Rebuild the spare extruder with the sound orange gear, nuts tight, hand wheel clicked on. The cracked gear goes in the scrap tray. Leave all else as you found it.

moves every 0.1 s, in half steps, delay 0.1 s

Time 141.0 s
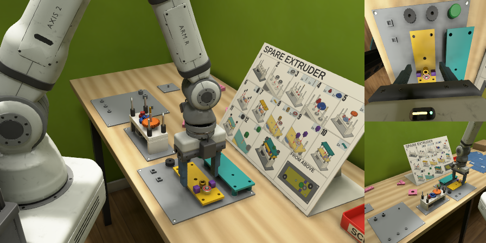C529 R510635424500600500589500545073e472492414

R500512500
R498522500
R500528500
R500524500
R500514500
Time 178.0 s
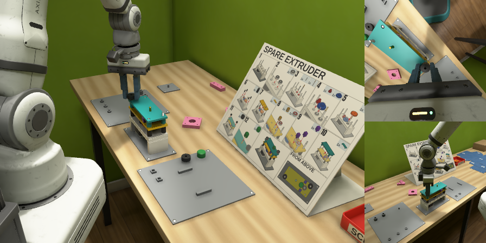C529 R463613492500600500402500521025e438485435

hold
R500500500500488500500
R498498500500448500500
R498498500500408500500
R500500500500388500500
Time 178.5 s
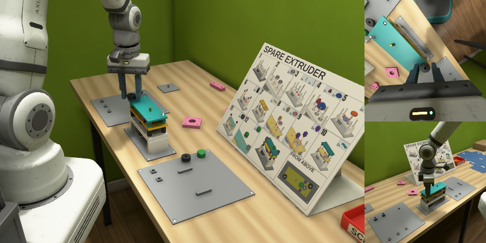C529 R463613492500600500400500507033e438485435

R500500500500384500500
R500500500500384500500
R500500500500384500500
R500500500500384500500
R500500500500384500500
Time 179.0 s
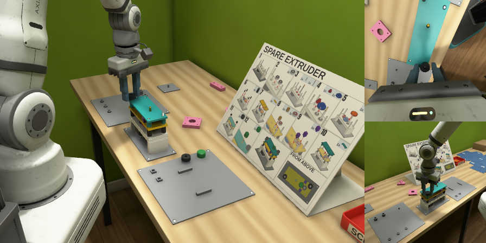C529 R462613492500600500443500418033e438485435

R500498500500384498500
R500498500500384498500
R500500500500384500500
R500500500500384500500
R500500500500384498500
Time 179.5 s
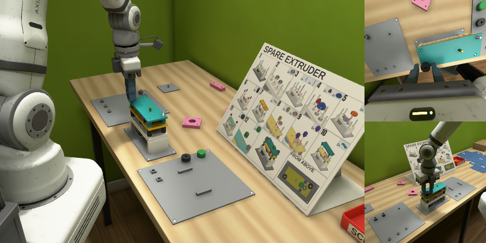C529 R462613492500600500542500409033e438485435

R500500500500384498500
R500500500498384498500
R500500500498384500500
R500500500500384500500
R500500498500384500500
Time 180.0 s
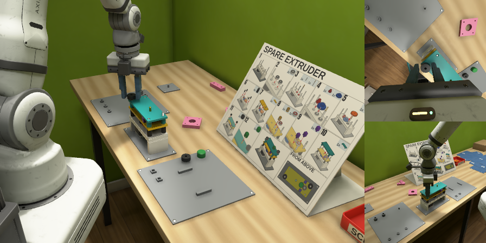C529 R462613492500600500600500491033e438485435

R500498498500384498500
R500498500500384498500
R500500500500384498500
R500500500500384500500
R500500500500384500500
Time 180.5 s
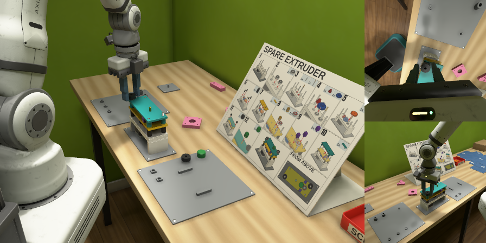C529 R463613492500600500558500581033e438485435

R500500500500384498500
R500500500500384498500
R500500500500382498500
R500500500500384500500
R500500500498394500500
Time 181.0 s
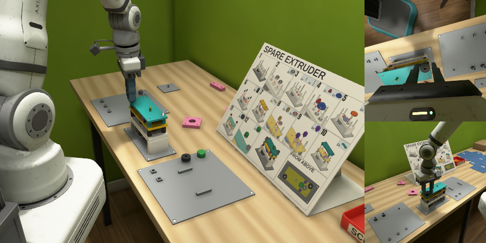C529 R463613492500600500459500591033e438485435

R500498500500434500500
hold
hold
R500500500500500500486
hold
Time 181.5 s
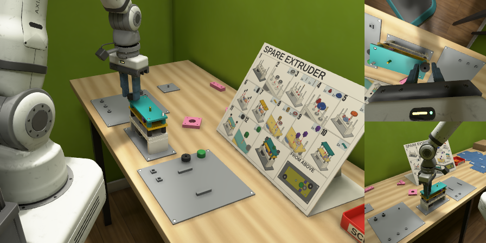C529 R463613492500600500420500560033e438485435

hold
hold
hold
hold
R498500500500512500500
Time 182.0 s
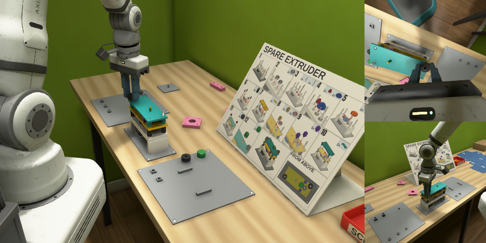C529 R463613492500600500420500560024e438485435

R498500500500552500500
R498500500500592500500
R498500500500612500500
R498500500500618502500
R498500500500618502500
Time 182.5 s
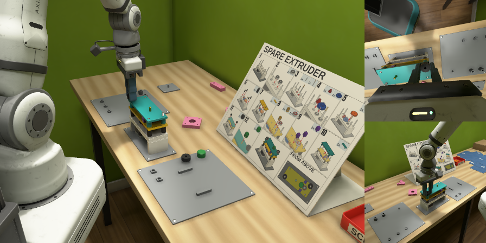C529 R463613492500600500472500596024e438485435

R498500500500618502500
R498500500500618500500
R498500500500618502500
R498500500500616502500
R498500500502616502500
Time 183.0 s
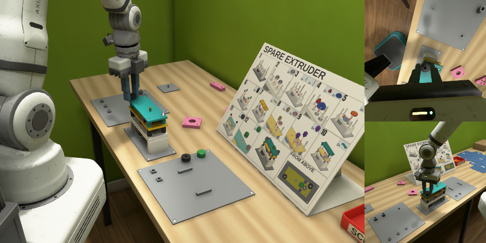C529 R463613492500600500569500572024e438485435

R498500500500616500500
R498500500500618502500
R498500500500618502500
R498500500502616502500
R498500500502616502500
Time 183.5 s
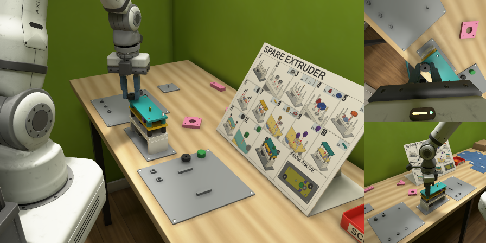C529 R463613492500600500597500476024e438485435

R498500500500616502500
R498500500500616502500
R498500500500616502500
R498500500502616502500
R498500500502616502500
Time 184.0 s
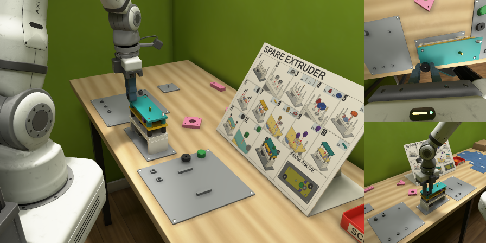C529 R463613492500600500528499404024e438485435

R498500500502618502500
R498500500502618502500
R498500500500616500500
R498500500500616500500
R498500500502616502500
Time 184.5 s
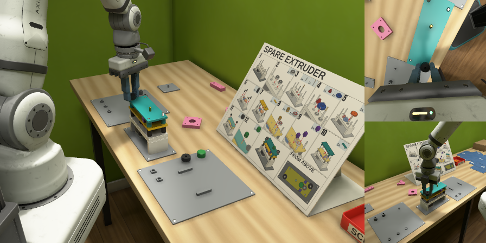C529 R463613492500600500431500427024e438485435

R498500500502616502500
R498500500500616502500
R498500500500606502500
R498500500500566500500
R498500500500526500500
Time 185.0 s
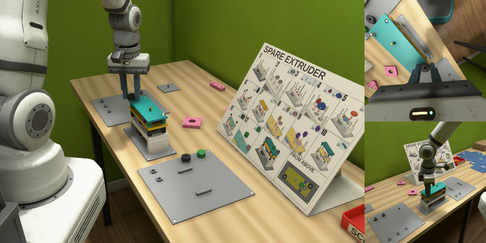C529 R463613492500600500401500517024e438485435

hold
hold
R500500500500500500500
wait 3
R500500500500500500510
R500500500500500500508
hold
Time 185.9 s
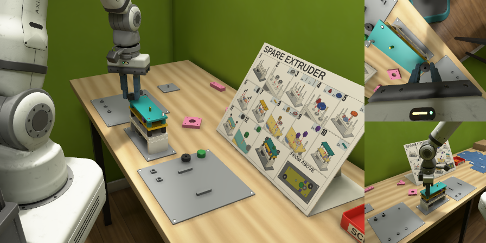C529 R463613492500600500402500522024e438485435

hold
R500500500500494500500
R498500500500456500500
R498500500500412500500
R500500500500390500500
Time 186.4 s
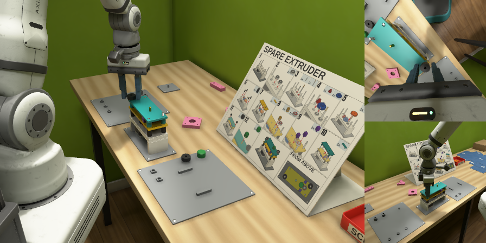C529 R463613492500600500401500510032e438485435

R500500500500386500500
R500500500500384500500
R500498500500382498500
R500498500500384498500
R500500500500384500500
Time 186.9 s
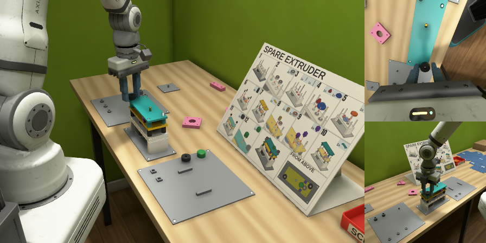C529 R463613492500600500439500421032e438485435

R500500500498384500500
R500500500498384498500
R500500500500384498500
R500500498500384500500
R500500498500384500500
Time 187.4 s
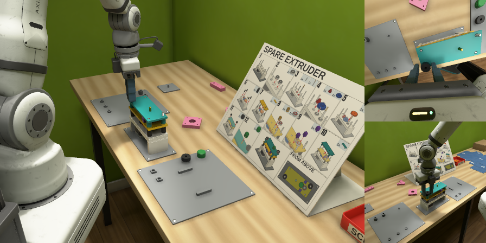C529 R462613492500600500538500408032e438485435

R500500500500384500500
R500500500500384498500
R500500500500384498500
R500498500498384498500
R500498500498384500500
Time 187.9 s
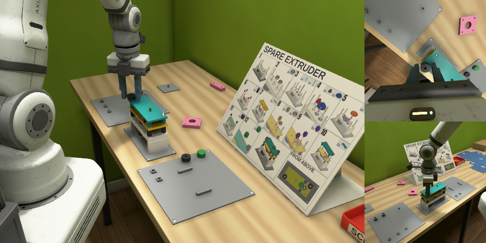C529 R463613492500600500599500486032e438485435

R500500500500384500500
R500500500500384500500
R500500500500384498500
R500500500500384498500
R500500500500384500500
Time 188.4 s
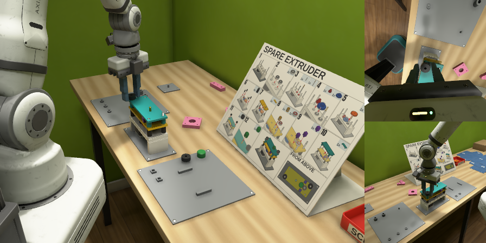C529 R463613492500600500562500579032e438485435

R500498500500384500500
R500500500500384498500
R500500500500382498500
R500500500500382500500
R500500500500390500500
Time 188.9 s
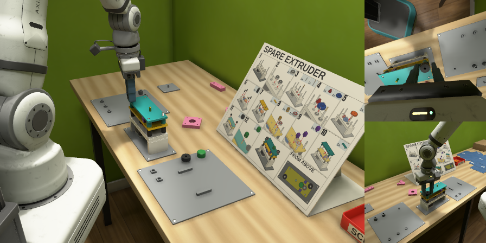C529 R462613492500600500462500593032e438485435

R500500498500426500500
hold
R500498500500494500500
R500500500500500500487
R500500500
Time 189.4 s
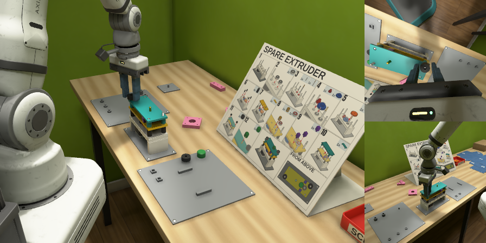C529 R463613492500600500420500560032e438485435

hold
hold
R500500502500506500500
R500500502500542500495
R500500502500586500500
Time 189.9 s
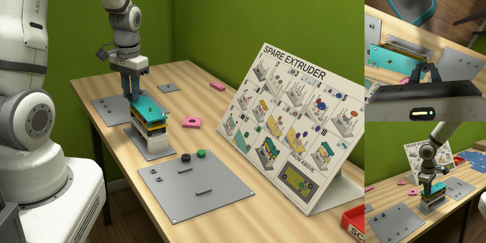C529 R463613492500600500421500561024e438485435

R500500502500610500500
R500500502500616500500
R500500500500618500500
R500500500500618502500
R500500500502616502500
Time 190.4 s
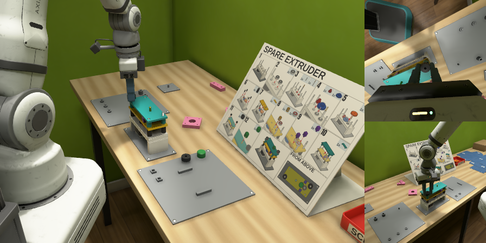C529 R463613492500600500499500600024e438485435

R500500500502616500500
R500500500500616500500
R500500500500616500500
R500500500500616500500
R498500500500618502500
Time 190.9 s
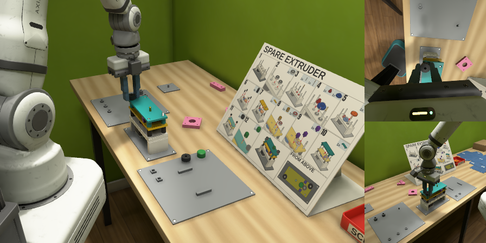C529 R463613492500600500586500551024e438485435

R498500500502618502500
R498500500502616502500
R498500500500616502500
R498500500500616502500
R498500500500616502500
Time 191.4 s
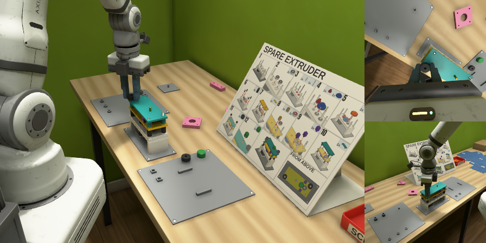C529 R463613492501600500587500451024e438485435

R498500500502616502500
R498500500502616502500
R498500500502616502500
R498500500502618502500
R498500500502618502500
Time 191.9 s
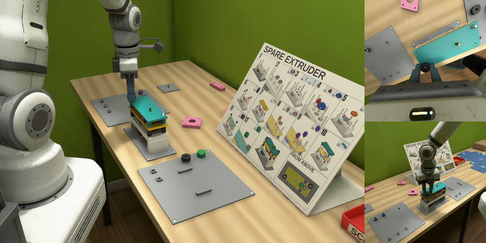C529 R463613492500600500502500400024e438485436

R498500500502616502500
R498500502502616500500
R498500502500616500500
R498500502502616500500
R498500502502616502500
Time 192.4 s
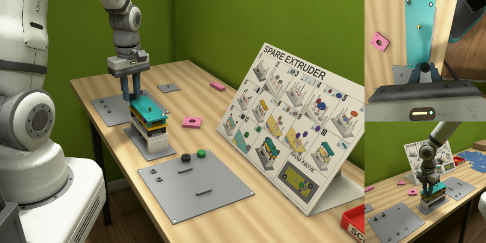C529 R463613492500600500414500449024e438485436

R498500502502612502500
R498500502500576500500
hold
hold
hold
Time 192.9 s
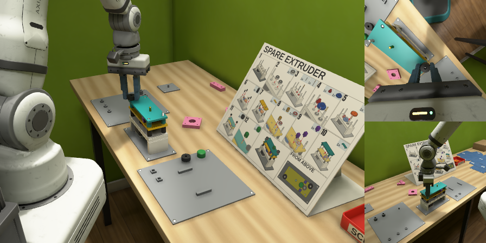C529 R463613492500600500402500521024e438485436

R500500500500500500500
hold
hold
hold
R500500500500500500510
R500500500500500500508
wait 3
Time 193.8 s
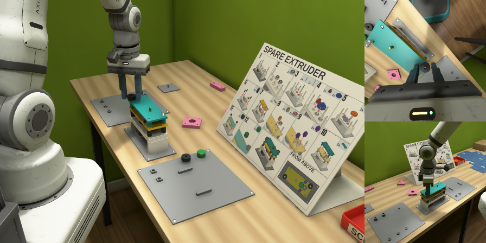C529 R463613492500600500402500521032e438485436

hold
R500500500500486500500
R498500500500444500500
R498500502500404500500
R500498500500386500500
R500498500500384500500
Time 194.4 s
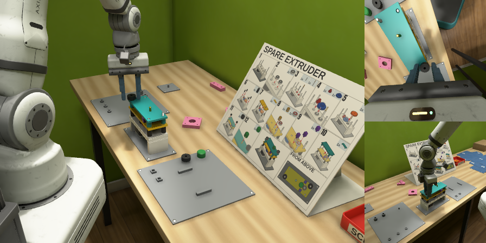C529 R462614492500600500403500475032e438485436

R500500500500384500500
R500500500500384500500
R500500500500384500500
R500500500500384498500
R500500500500384498500
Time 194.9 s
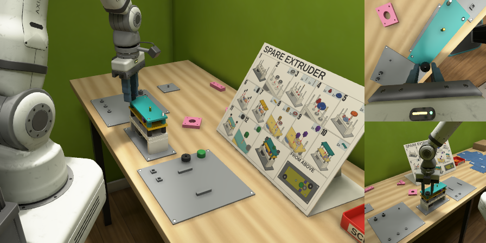C529 R463613492500600500473500404032e438485435

R500500500500384500500
R500498500500384500500
R500500500500384498500
R500500500498384498500
R500500500498384500500
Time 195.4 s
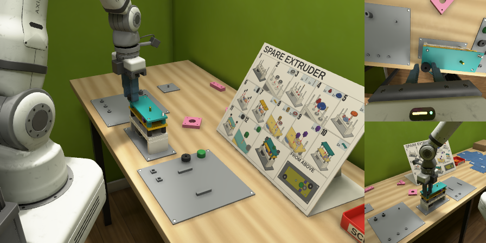C529 R462613492500600500569500428032e438485435

R500500500500384500500
R500500498500384500500
R500498498500384498500
R500500500500384498500
R500500500500384498500
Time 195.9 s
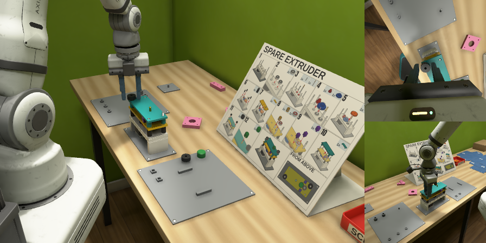C529 R463613492500600500597500524032e438485435

R500500500500384500500
R500500500500384500500
R500500500500384498500
R500500500500384498500
R500498500500384498500
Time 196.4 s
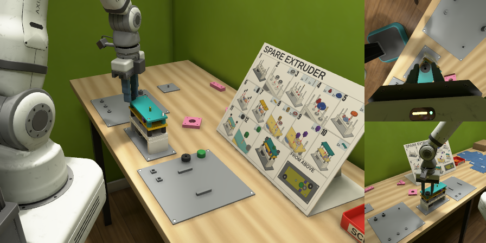C529 R462614492500600500528500596032e438485435

R500498500500384500500
R500500500498384500500
R500500500500384498500
R500500500500396498500
R500498498500438500500
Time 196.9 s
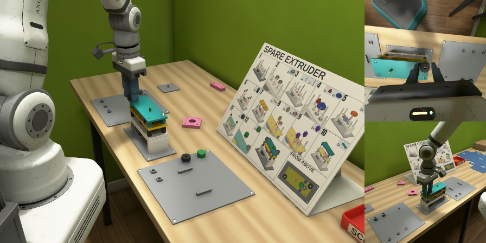C529 R463613492500600500432500573032e438485436

R500500500
hold
R500500500500500500468
hold
hold
